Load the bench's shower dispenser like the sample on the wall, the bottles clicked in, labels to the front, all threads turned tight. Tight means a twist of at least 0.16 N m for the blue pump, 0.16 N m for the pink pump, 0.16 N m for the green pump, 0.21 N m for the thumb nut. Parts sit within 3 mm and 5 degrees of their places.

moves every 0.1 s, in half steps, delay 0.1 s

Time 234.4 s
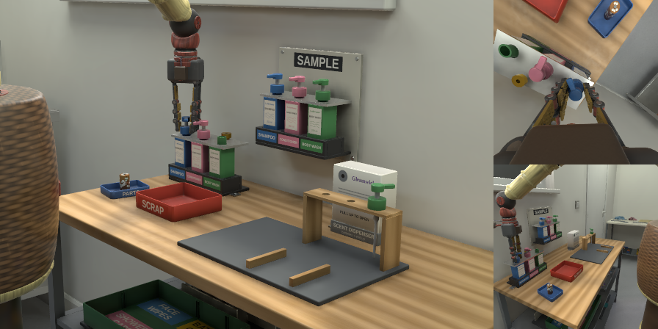C513 R458588738500600501403500525035e419468652

hold
R499484497
R499466497
R499446497
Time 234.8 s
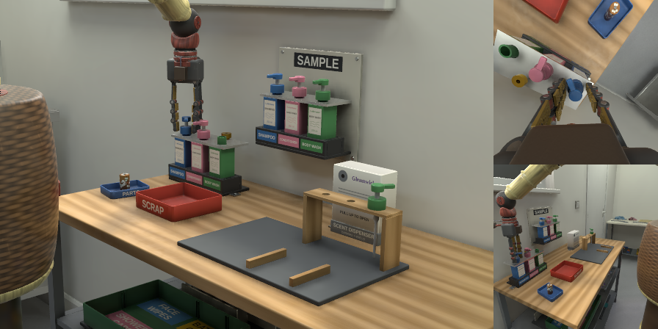C513 R458588738500600501403500525045e419468652

R498436495
R498450495498484499500
R500476496498460499500
R499496497499434502500
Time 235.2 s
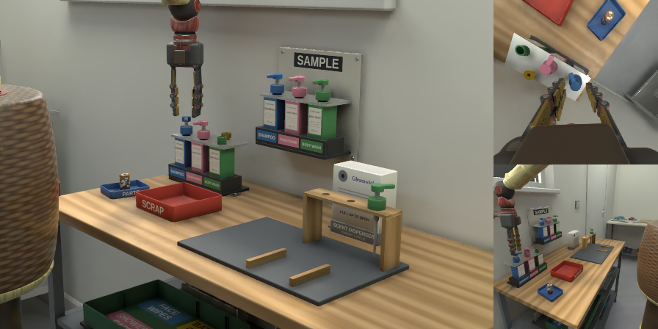C513 R458576738501600501402501520045e418461650

R501498498499412502500
R499496497500400500500
R498494495500396500500
R498494495500394500500
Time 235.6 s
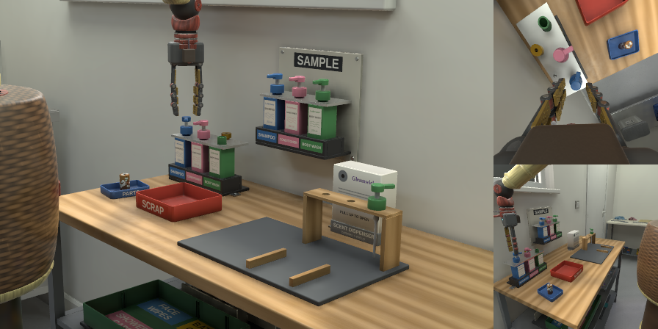C513 R458577738500600500408500460045e419462650

R498494495502394501500
R499496497502396501500
R500496496500396500500
R500496496500396500500
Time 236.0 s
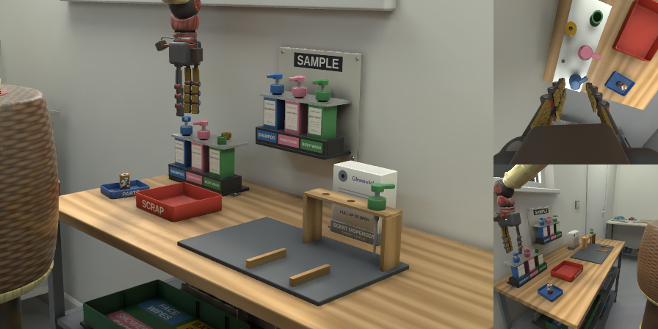C513 R458576738500600500465501406045e419461650

R499496497500396500500
R499496497500396500500
R498496495500396500500
R498494495500408500500
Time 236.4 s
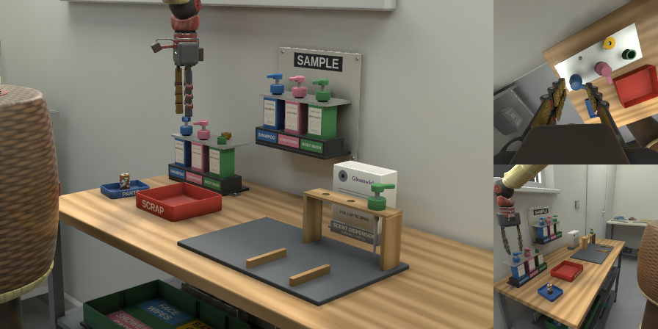C513 R458576738501600500541500409045e419461650

R498494495500426500500
R499514497500454500500
R499544497500482500500
R498556495
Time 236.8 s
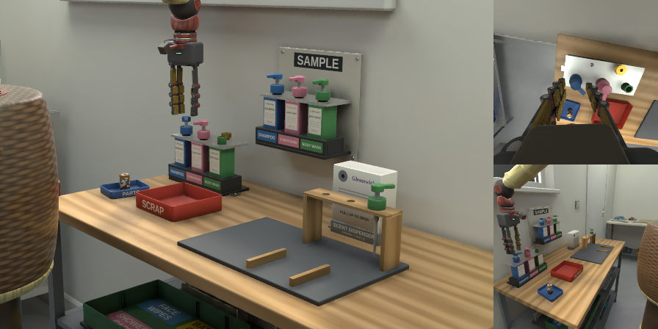C513 R458577738501600500583500444045e419462650

R498544495503500499481
R499522497503500499500
R498504495
hold
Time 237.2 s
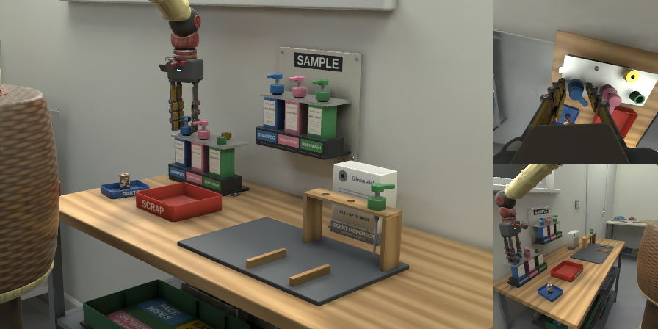C513 R458588738501600500584500446044e419468652

hold
R499496497
hold
R499496497500522500500
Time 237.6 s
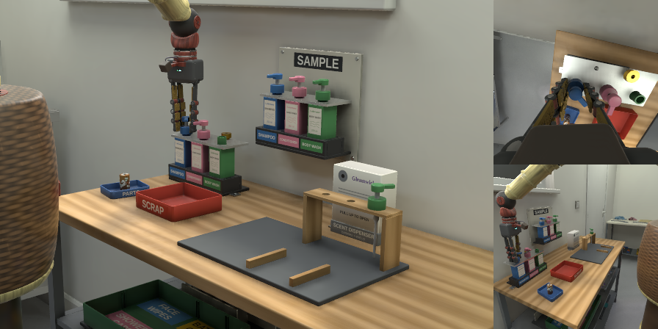C513 R458588738501600500584500446033e419468652

R499498497500558500500
R499498497500580500500
R499498497500586500500
R499498497500576500500
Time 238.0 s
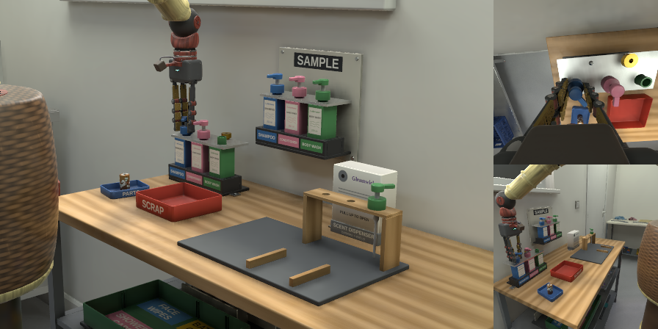C513 R458588738501600500553500415033e419469652

R500498496500560500500
R500498496500542500500
R500498496500528500500
R500496496500518500500
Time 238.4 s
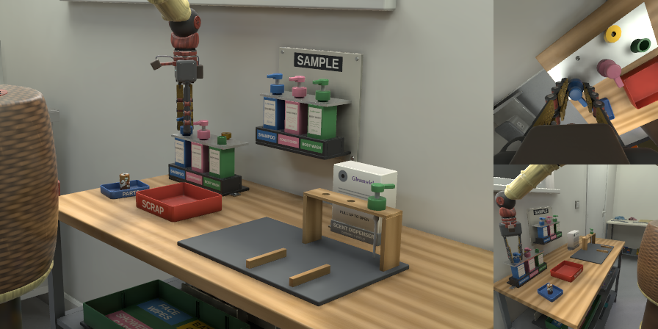C513 R458588738501600500516500401033e419469652

hold
hold
R500496496501502498513
hold
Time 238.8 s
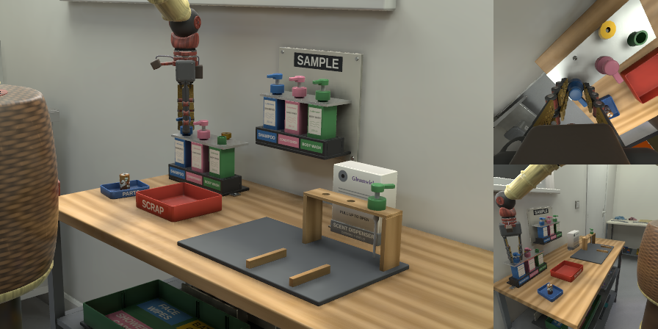C513 R458588738501600500510500401033e419469652

hold
hold
hold
R500496496500500500500
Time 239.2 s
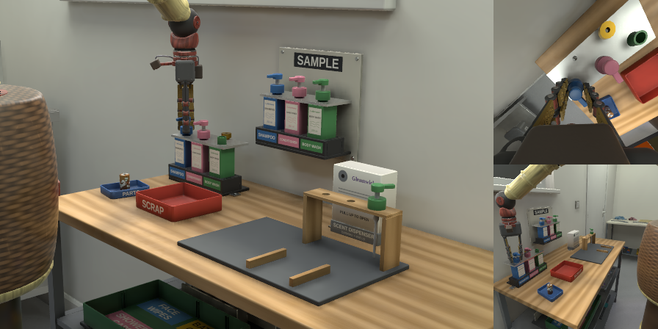C513 R458588738501600500510500401035e419469652

R497496497
hold
hold
hold
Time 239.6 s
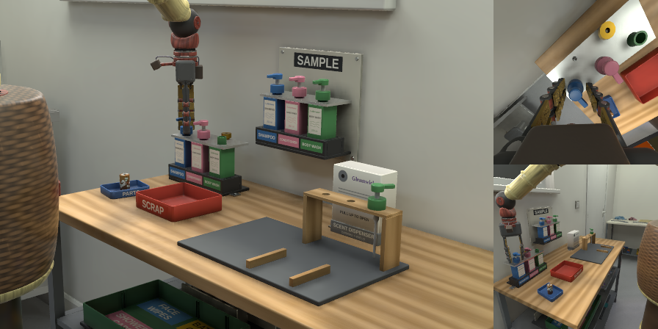C513 R458588738501600500510500401046e419469652

R499472497502500501500
R500448496
R501430492502496501500
R506434481499492502500
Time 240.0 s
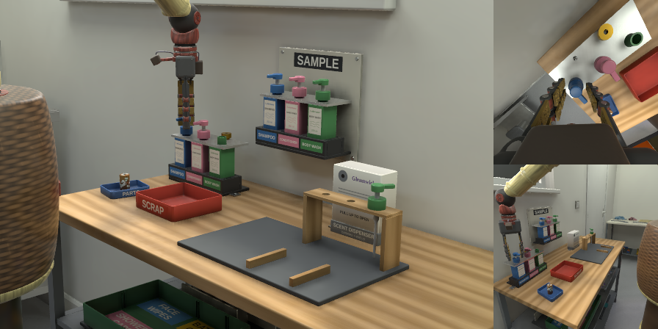C513 R458582738501600501510501401046e419462650

R525446456499482502500
R544466430500468500500
R556482413500460500500
R558490407500458500503
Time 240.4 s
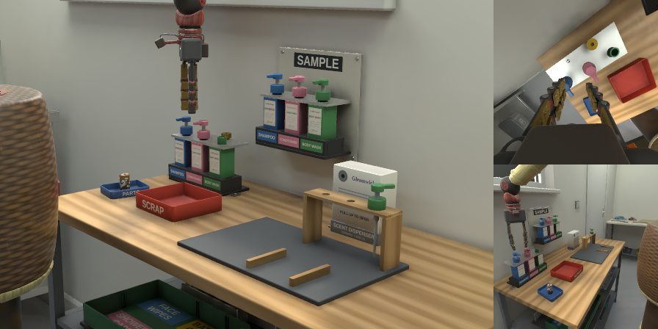C513 R465572727500600501528501404046e423451642

R558494407500458500500
R558494407500456500500
R558494407498456499500
R558494407499456497500
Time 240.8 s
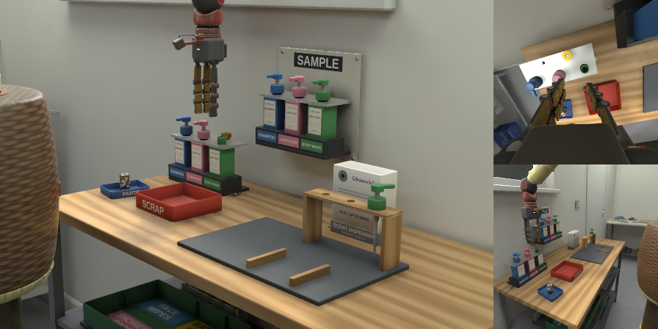C513 R478572707500600502558502418049e430443632

R560496408499456497500
R560494408498456499500
R560496406498456499500
R560494408500458500503
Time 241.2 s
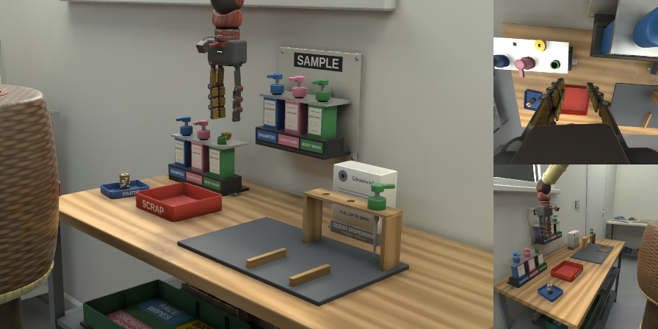C513 R490572690500600501579501438049e435440624

R558494407500458500500
R556494406498456499500
R558494407499456497500
R558492407499458497500
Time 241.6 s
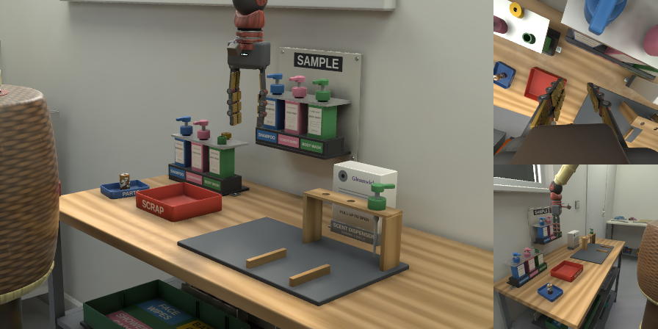C513 R505571667500600501596500471052e443436611

R558494407498458499500
R560492408498456499500
R560494408498456499500
R558494407501456498503
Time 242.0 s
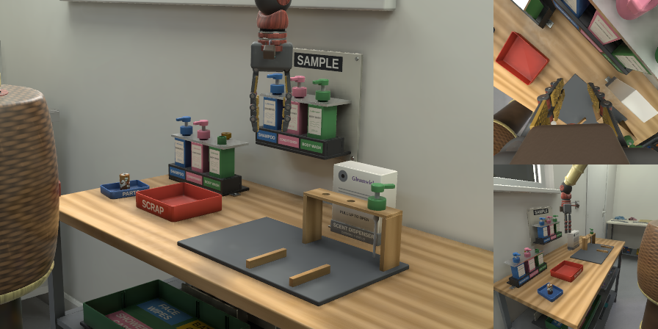C513 R517571650500600501600500499052e449436603

R558494407501458498500
R558492407498458499500
R558494407498456499500
R558496407499456497500
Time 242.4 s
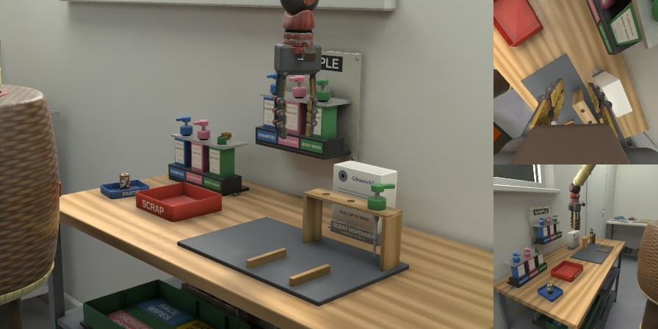C513 R532570627500600501593500536052e457437590

R558496407498456499500
R557492409500458500500
R557492409501458498500
R557494409499456497500
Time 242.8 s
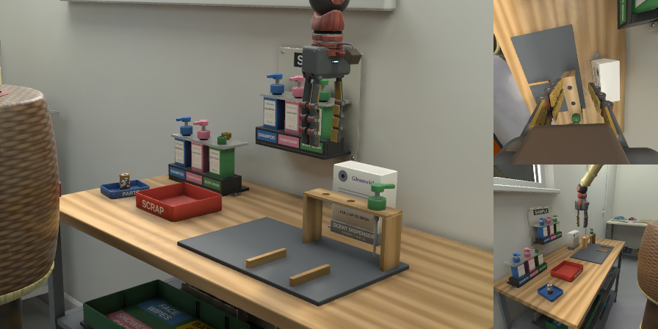C513 R545569607500600501577500564055e463440580

R557496409499456497500
R556496411500458500500
R554496412500458500500
R549502418499460497500
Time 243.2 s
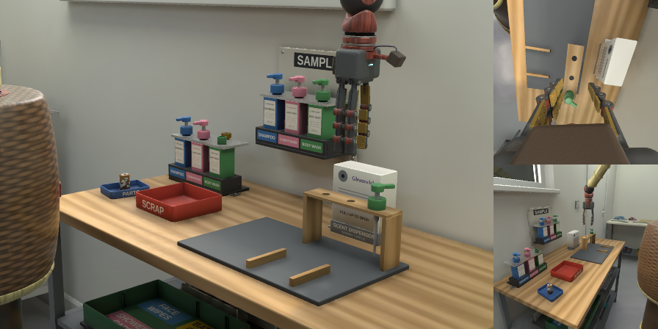C513 R557569590500600501555499583055e468445572

R534514445499472497500
R516526472499486497500
R504518491499494497500
hold
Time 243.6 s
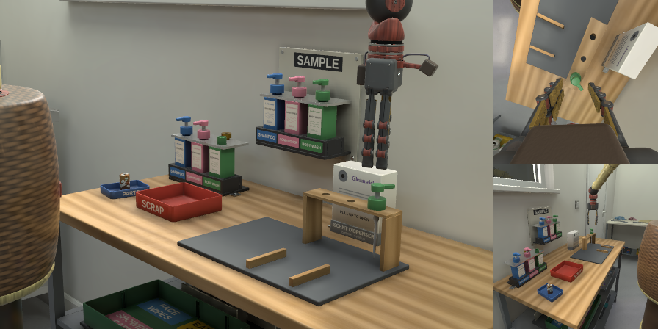C513 R565573576500600501536499593055e474452565

hold
hold
R496498500
hold
